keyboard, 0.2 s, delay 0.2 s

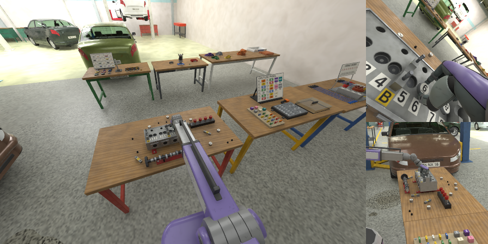R -77 774 776, 9 100 2, -32 1 95, 7, tips 17 27 122, 15 66 123, 7 33 70, -8 29 64, -17 31 57. Base. Camera 905, 0 67 75, 100 0 0

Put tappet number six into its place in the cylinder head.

> r3 q1 z2 thumb 1 -1 0 index -1 1 0 ring 0 0 -2 little 0 0 -2
